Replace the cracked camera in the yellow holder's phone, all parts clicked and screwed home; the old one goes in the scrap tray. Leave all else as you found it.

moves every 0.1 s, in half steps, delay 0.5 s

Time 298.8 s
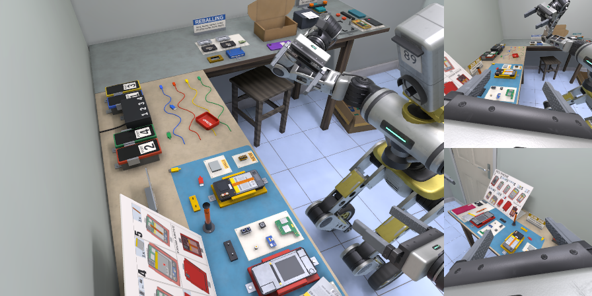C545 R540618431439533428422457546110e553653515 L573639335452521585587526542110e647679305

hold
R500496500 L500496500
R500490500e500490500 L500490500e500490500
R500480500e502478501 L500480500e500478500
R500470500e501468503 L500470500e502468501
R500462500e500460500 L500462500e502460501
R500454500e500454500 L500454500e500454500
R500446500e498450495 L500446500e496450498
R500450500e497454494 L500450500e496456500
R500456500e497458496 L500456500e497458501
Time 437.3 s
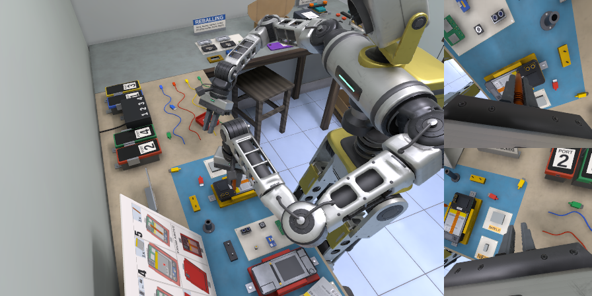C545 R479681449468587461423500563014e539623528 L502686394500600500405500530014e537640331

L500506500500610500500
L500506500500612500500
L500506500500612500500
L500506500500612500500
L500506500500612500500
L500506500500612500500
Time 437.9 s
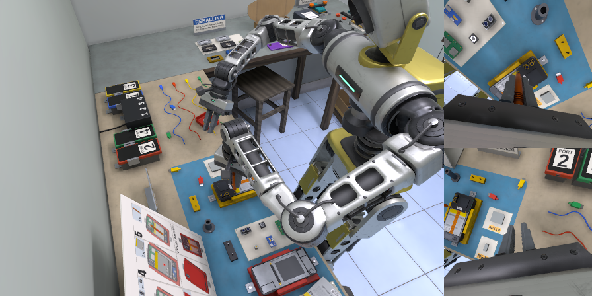C545 R479681449468587461423500563014e539623528 L502686394500600500419500559014e536638330

L500506500500612500500
L500506500502612501500
L500506500501612498500
L500506500501612498500
L500506500500614500500
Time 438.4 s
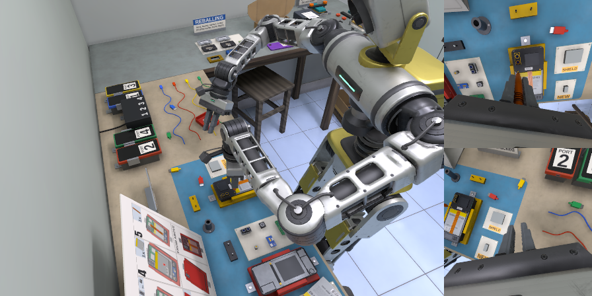C545 R479681449468587461423500563014e539623528 L502686394500600499509501600014e533632329

L500506500500614500500
L500506500500612500500
L500506500500612500500
L500506500501612498500
L500506500501612498500
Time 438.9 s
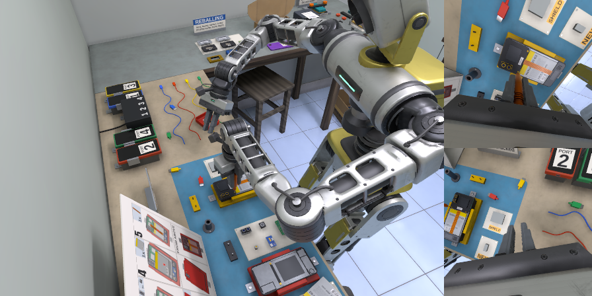C545 R479681449468587461423500563014e539623528 L502686394500600500591500542014e532626329

L500506500500612500500
L500506500500612500500
L500506500500612500500
L500506500500612500500
L500506500500612500500
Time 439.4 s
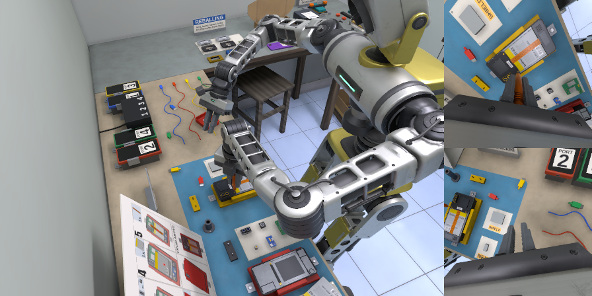C545 R479681449468587461423500563014e539623528 L502686394500600500582500443014e530622328

L500504500500606500500
L500502500501566498500
L500498500501516498500
L500496500500460500500
L500496500500414500500
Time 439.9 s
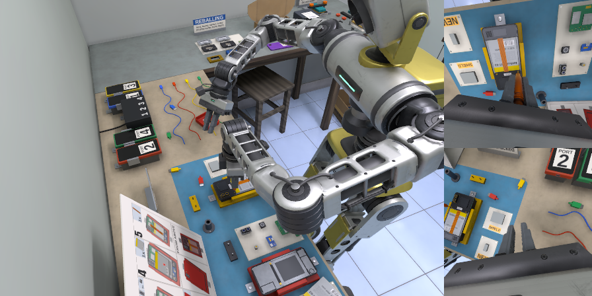C545 R479681449468587461423500563014e539623528 L502686394500600500492499400014e529618329

L500500500500394500500
L498500499500390500500
L498500499500390500500
L501500498500390500500
L501500498500392500500
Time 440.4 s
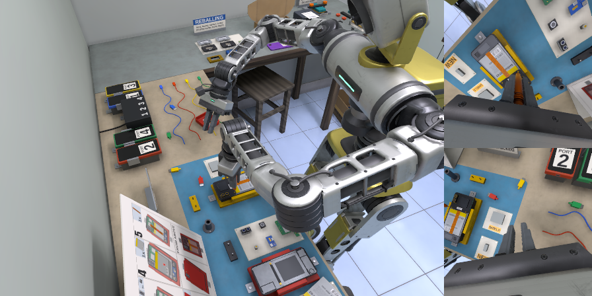C545 R479681449468587461423500563014e539623528 L502686394500600500458500409014e529617329

L500500500500392500500e505520498
L500500500500390500500
L500500500499390502500
L500500500499390502500
L501500503500390500500
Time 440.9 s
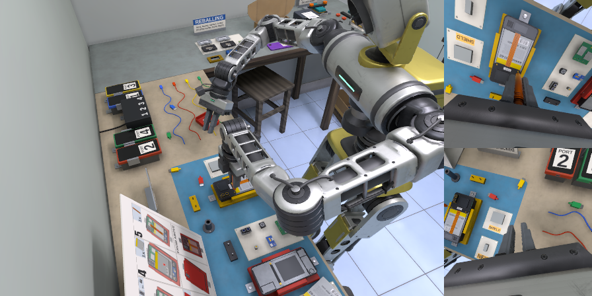C545 R479681449468587461423500563014e539623528 L502686394500600500556500417014e530620328

L500500500500390500500
L500500500500390500500
L500500500500392500500
L500502500500392500500
L502502501500390500500
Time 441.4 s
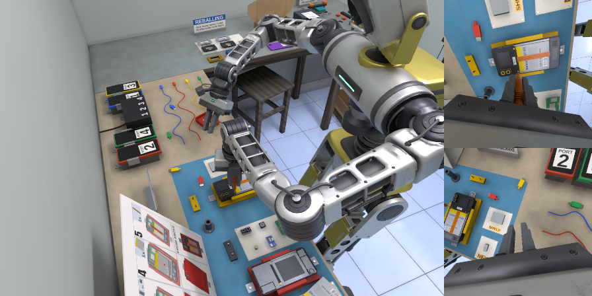C545 R479681449468587461423500563014e539623528 L502686394500600500600500506014e531625328

L502500501500390500500
L500500500500390500500
L500502500500390500500
L499500502500390500500
L500500500500390500500
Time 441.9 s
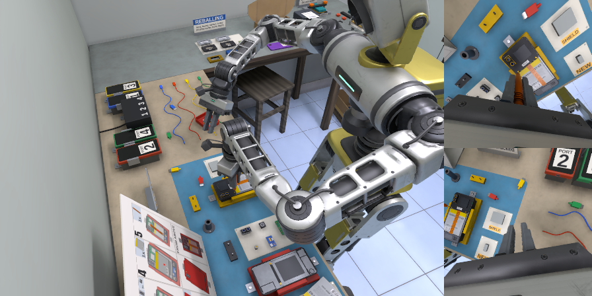C545 R479681449468587461423500563014e539623528 L502686394500600500545500589014e533629328

L500500500500390500500
L500500500500398500500
L500504500500438500500
L500506500500478500500
hold
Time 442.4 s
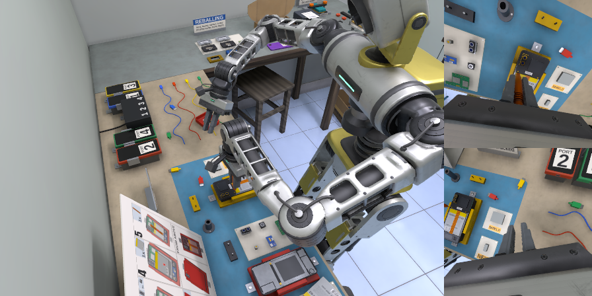C545 R479681449468587461423500563014e539623528 L502686394500600500445500584014e535635330

hold
hold
L500506500500548500500
L500506500500594500500
L500506500500610500500
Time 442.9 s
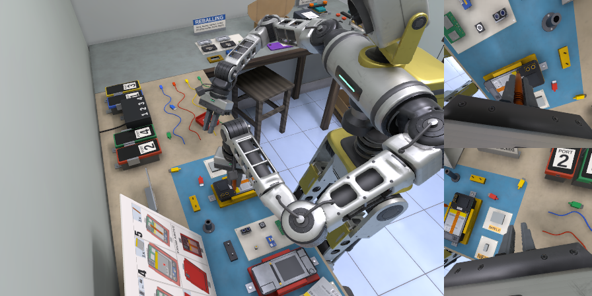C545 R479681449468587461423500563014e539623528 L502686394500600500404500529014e536639331

L500506500500612500500
L500506500500612500500
L500506500500612500500
L500506500500612500500
L500506500500612500500
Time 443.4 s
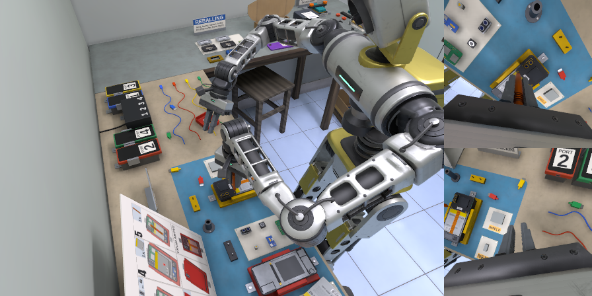C545 R479681449468587461423500563014e539623528 L502686394500600500425500566014e535637330

L500506500500612500500
L500506500501612498500
L500506500501612498500
L500506500500612500500
L500506500502614501500
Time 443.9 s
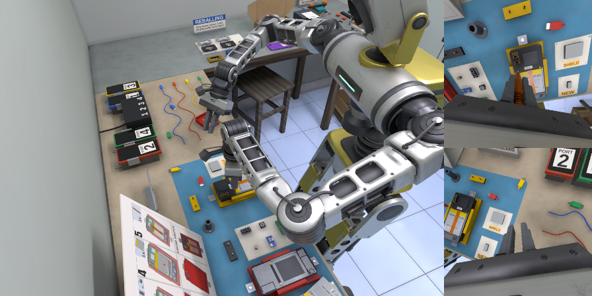C545 R479681449468587461423500563014e539623528 L502686394500600499520501598014e533631329

L500506500501614498500
L500506500500612500500
L500506500500612500500
L500506500500612500500
L500506500500612500500
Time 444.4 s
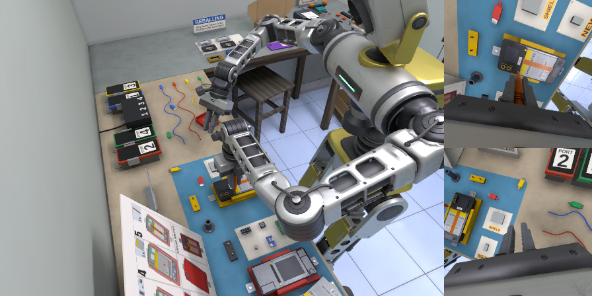C545 R479681449468587461423500563014e539623528 L502686394500600499595501532014e531626329

L500506500501612498500
L500506500501612498500
L500506500500612500500
L500506500500612500500
L500506500500612500500
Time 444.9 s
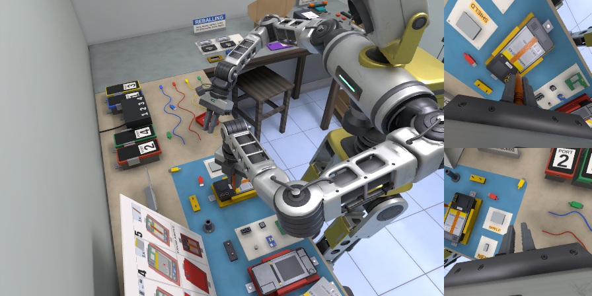C545 R479681449468587461423500563014e539623528 L502686394500600500576500434014e530621328

L500504500500604500500
L500502500500566500500
L500498500500518500500
L500496500500460500500
L500496500500414500500
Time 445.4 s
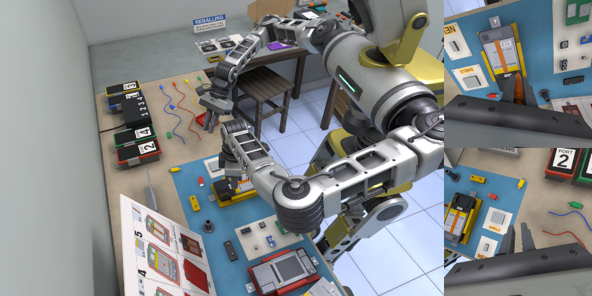C545 R479681449468587461423500563014e539623528 L502686394500600500482500402014e529618329

L500498500500394500500
L498500499500390500500
L498500499502390501500
L501500498502390501500
L503500499500390500500
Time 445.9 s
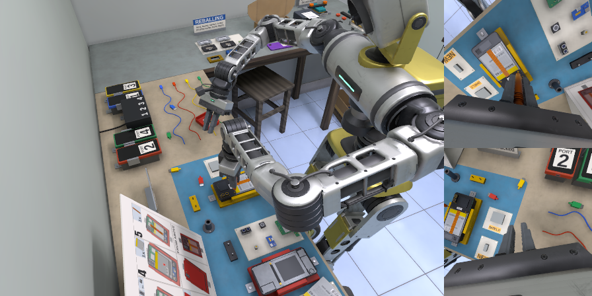C545 R479681449468587461423500563014e539623528 L502686394500600500467500406014e529617329

L500500500500392500500
L499500502500392500500
L500502500500390500500
L500500500500390500500
L500500500500390500500
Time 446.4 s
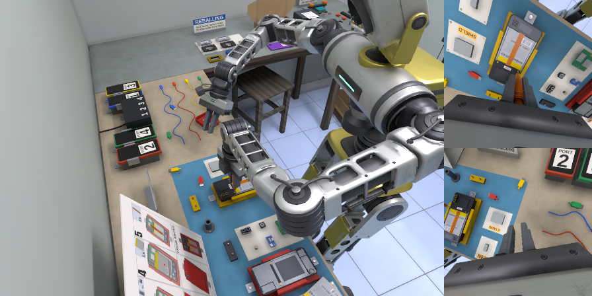C545 R479681449468587461423500563014e539623528 L502686394500600500564500424014e530620328

L500502500500390500500
L500502500500390500500
L500502500500390500500
L500500500500390500500
L500500500500392500500
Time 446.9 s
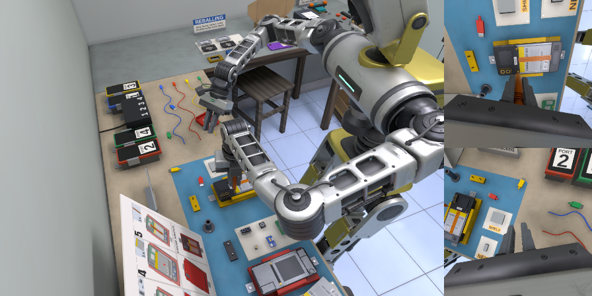C545 R479681449468587461423500563014e539623528 L502686394500600500599500517014e531623328

L502500501500392500500
L502500501500390500500
L502500501500398500500
L499502502500436500500
L500506500
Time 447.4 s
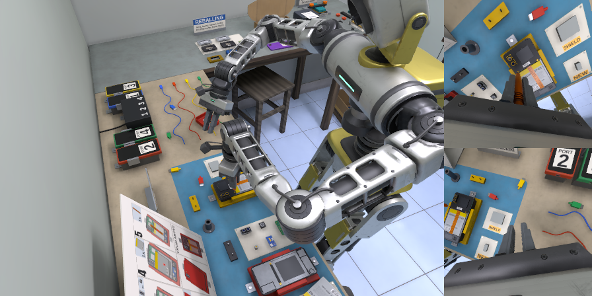C545 R479681449468587461423500563014e539623528 L502686394500600500535500594014e532628328

hold
L500506500500500500500
hold
hold
L500506500500546500500
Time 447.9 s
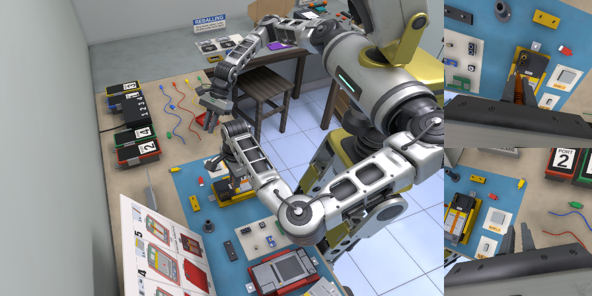C545 R479681449468587461423500563014e539623528 L502686394500600500457500590014e534633329

L500506500500590500500
L500506500501606498500
L500506500501608498500
L500506500500610500500
L500506500500610500500
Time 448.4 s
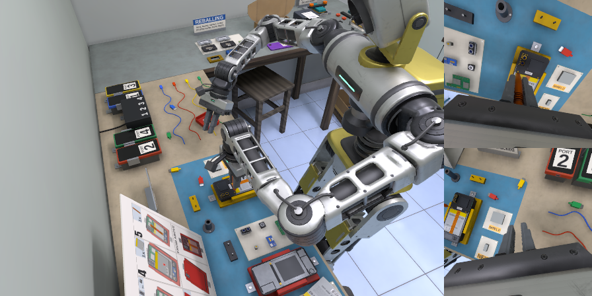C545 R479681449468587461423500563014e539623528 L502686394500600500461500592014e534633329

L500506500500610500500
L500506500500608500500
L500506500501608498500
L500506500501610498500
L500506500502610501500
